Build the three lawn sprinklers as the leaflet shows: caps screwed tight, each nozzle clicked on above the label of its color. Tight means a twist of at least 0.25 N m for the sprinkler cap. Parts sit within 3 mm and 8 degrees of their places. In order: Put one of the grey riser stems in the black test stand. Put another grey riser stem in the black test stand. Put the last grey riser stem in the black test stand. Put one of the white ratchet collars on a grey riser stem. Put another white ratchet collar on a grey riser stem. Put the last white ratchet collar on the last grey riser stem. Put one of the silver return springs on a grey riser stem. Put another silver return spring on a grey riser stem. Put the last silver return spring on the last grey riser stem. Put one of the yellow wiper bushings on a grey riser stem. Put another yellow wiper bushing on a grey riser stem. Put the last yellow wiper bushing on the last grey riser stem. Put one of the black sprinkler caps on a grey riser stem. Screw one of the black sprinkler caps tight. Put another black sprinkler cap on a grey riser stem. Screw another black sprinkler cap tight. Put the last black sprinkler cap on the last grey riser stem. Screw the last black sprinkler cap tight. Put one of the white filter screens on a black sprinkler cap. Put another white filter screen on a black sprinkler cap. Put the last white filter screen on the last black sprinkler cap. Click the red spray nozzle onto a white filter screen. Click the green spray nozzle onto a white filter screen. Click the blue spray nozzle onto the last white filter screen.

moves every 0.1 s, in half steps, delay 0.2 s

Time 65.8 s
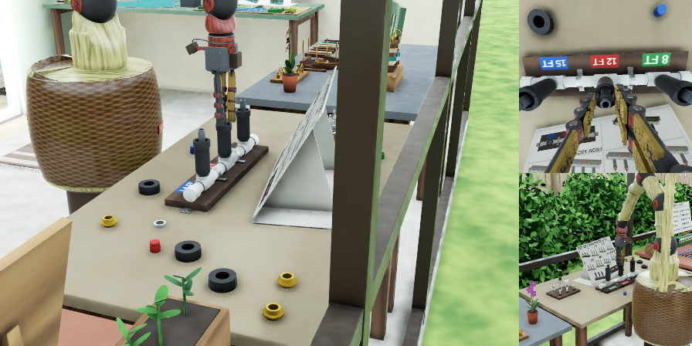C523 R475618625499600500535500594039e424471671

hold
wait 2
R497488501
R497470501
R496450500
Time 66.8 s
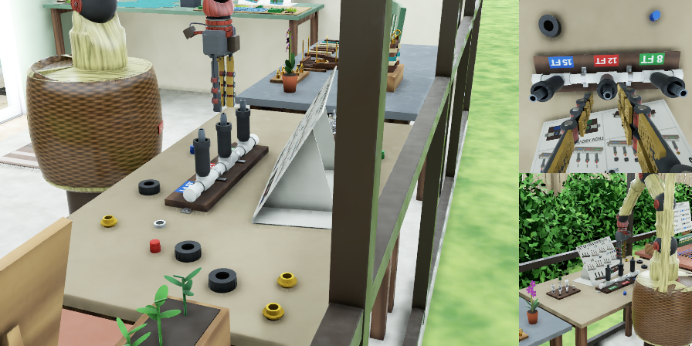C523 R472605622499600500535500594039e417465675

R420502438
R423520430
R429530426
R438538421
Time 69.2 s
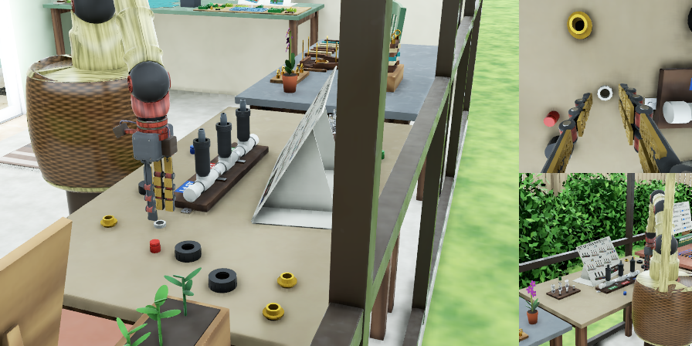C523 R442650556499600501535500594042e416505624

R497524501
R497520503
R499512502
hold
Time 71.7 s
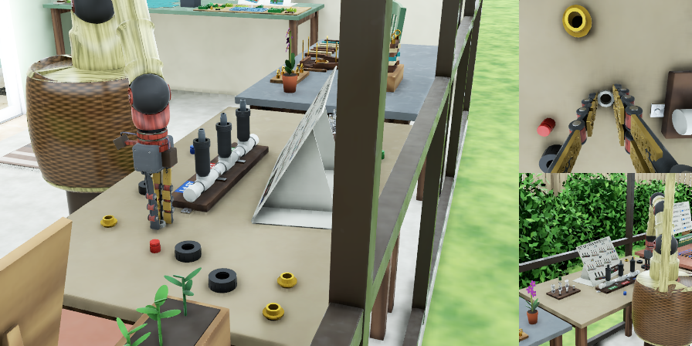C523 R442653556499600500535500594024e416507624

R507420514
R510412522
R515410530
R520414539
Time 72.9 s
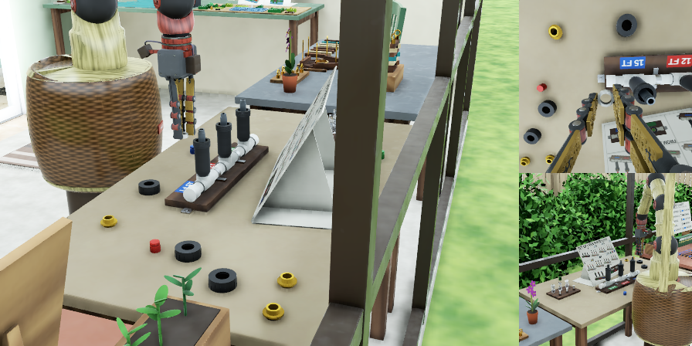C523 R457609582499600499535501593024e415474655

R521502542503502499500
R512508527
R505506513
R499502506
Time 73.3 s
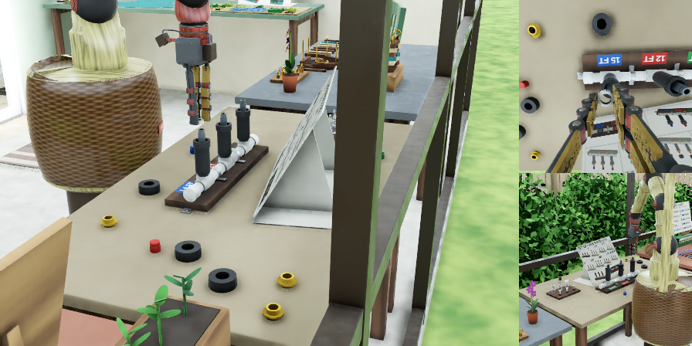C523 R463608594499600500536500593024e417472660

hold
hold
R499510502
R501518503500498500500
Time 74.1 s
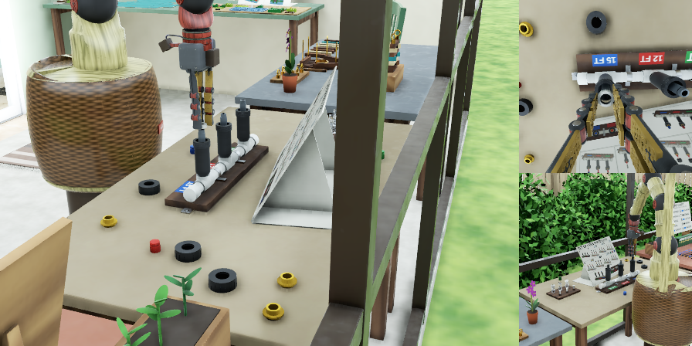C523 R464611594499600501535500594024e418474658

R499510502
R497510501
R497510503
R497508503
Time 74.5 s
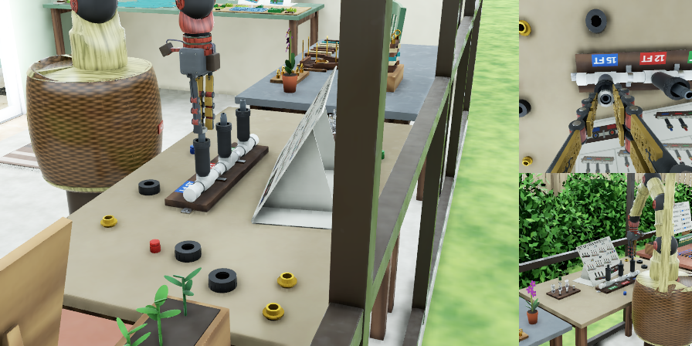C523 R464614594499600501535500594024e419475657

R499504502
hold
hold
hold
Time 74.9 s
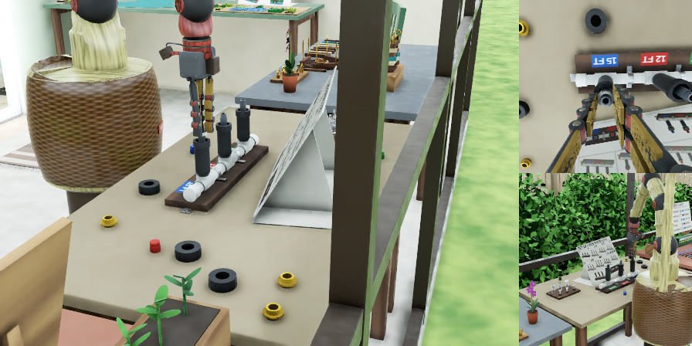C523 R464615594499600500535500594024e419475657

R497508501
R497516501
R498518504
R498514504
hold
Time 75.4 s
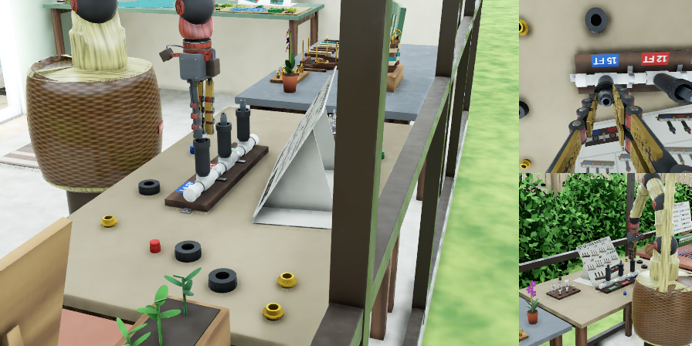C523 R464617594499600501535500594024e420476656

hold
hold
hold
R499502502500500500515
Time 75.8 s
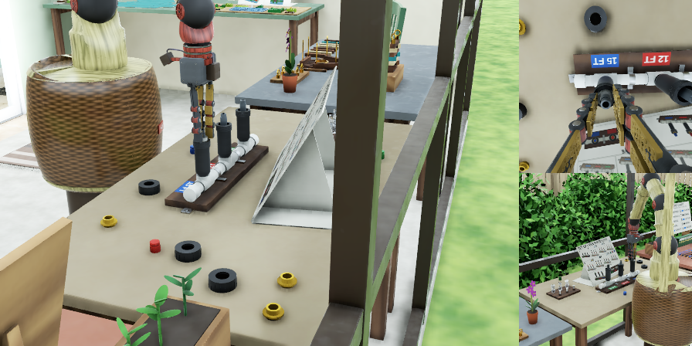C523 R464618594499600500535500594024e420477656

hold
hold
hold
hold
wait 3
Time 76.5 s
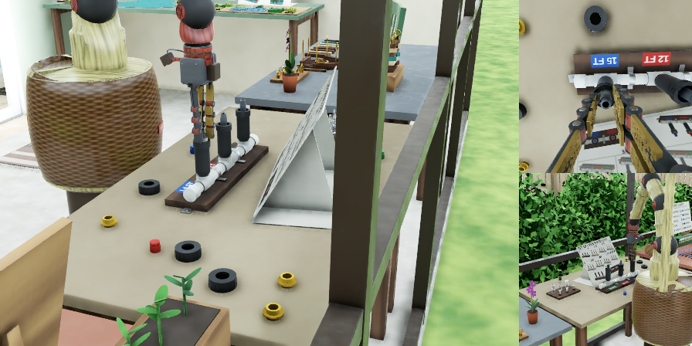C523 R464618594499600501535500594024e420477655

hold
hold
hold
hold
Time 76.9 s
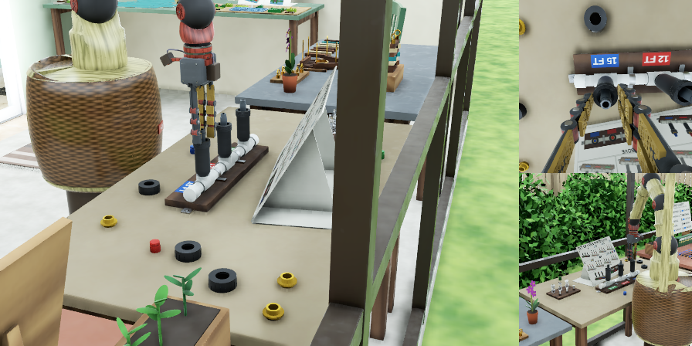C523 R464618594499600501535500594039e420477655

R497486501
R497468503
R500446504
R504436510500500500503
R520432535500500500503
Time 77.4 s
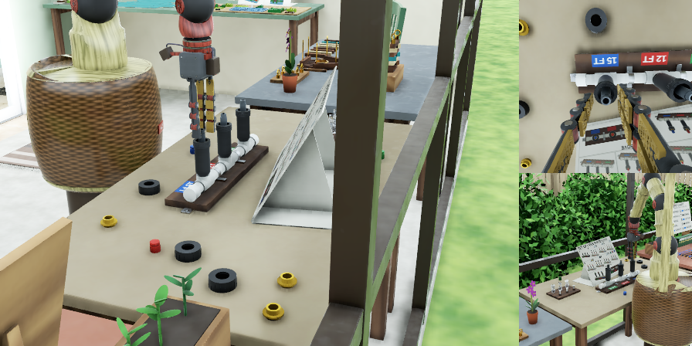C523 R464610595499600500535500594039e418474658

R535442561500500500503
R547460579
R554480586
R557498592
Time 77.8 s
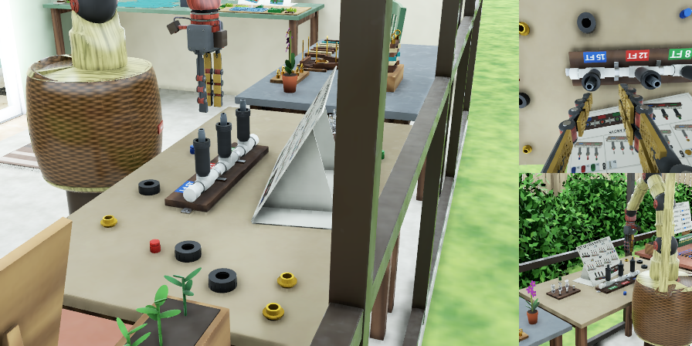C523 R471600605499600499535501594042e417467669

R557506590
R557512590
R558516588
R559520586
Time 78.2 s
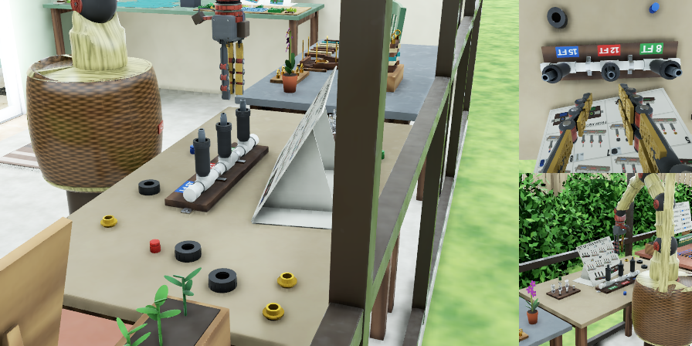C523 R485600627499600499535501593042e421466677

R562522585
R562524583
R563526581
R563528581
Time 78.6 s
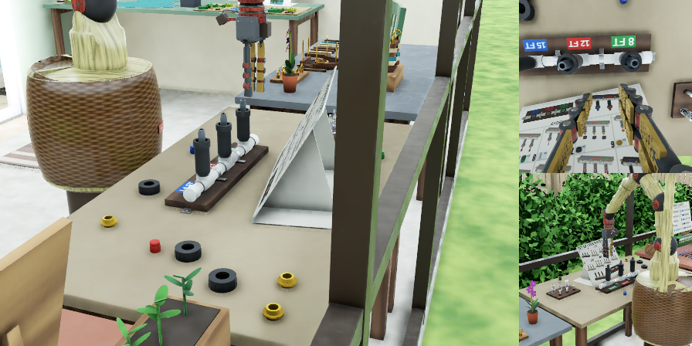C523 R497604642498600499536501593042e429468683

R564530580
R567532577
R568534575
R571534574
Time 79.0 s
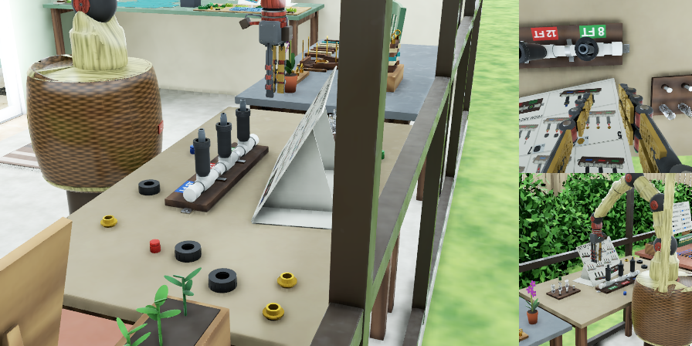C523 R513611661498600499535501593042e439472688

R571534574
R570536571
R570536569
R571538567
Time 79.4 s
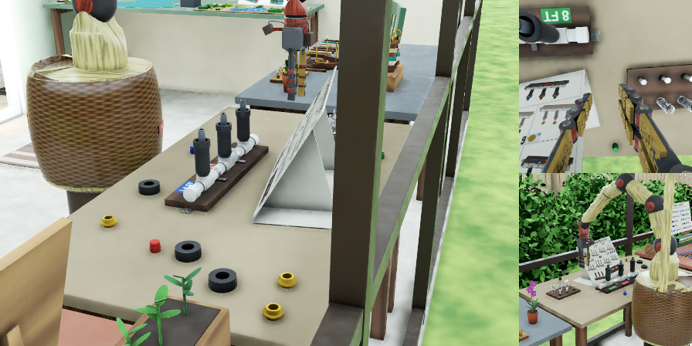C523 R527617675498600499535502594042e450480694

R573538568
R571540567
R570542565
R562538555
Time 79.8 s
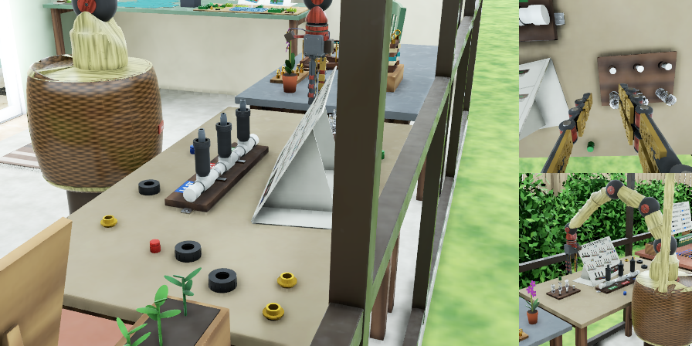C523 R544626692498600499535502593042e463490700

R549532543
R532524527
R519518517
R510510507
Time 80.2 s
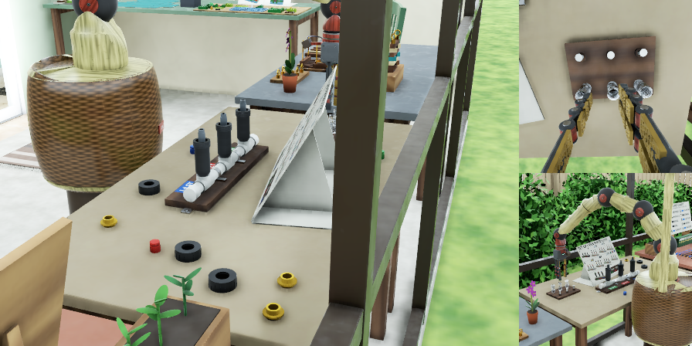C523 R553632700498600499535502593042e471500705

hold
hold
hold
hold
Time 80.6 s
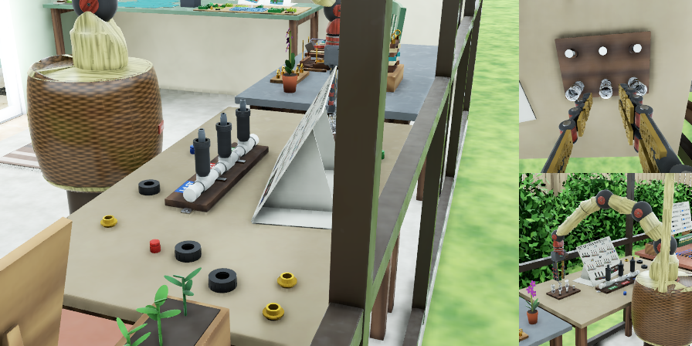C523 R555633701499600499535501594042e472501705

hold
R497500497
hold
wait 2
R497510501
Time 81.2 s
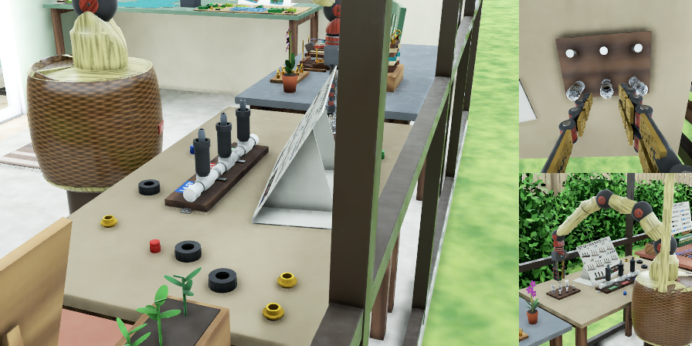C523 R555633700499600499535501594042e472501705

R497518501
R497524501
R500522500
R498522499
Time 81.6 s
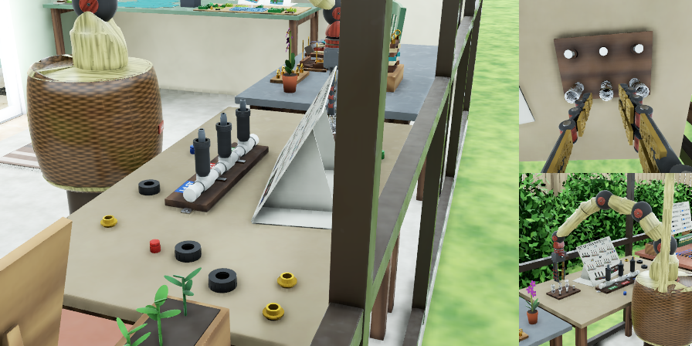C523 R555637701499600499535501594042e473503705

R498520499
R498516499
R498510499
hold
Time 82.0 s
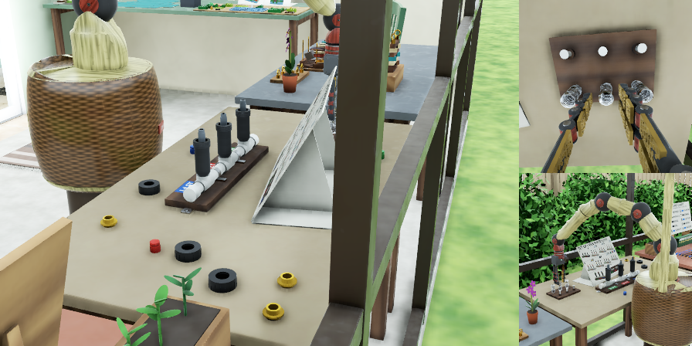C523 R555641701499600499535501594042e474505705

hold
R498500499500500500476
hold
hold
hold
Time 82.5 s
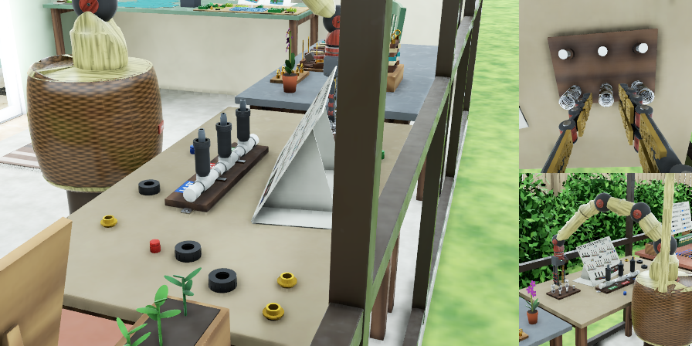C523 R555641701499600499535501594041e474506705

hold
hold
hold
hold
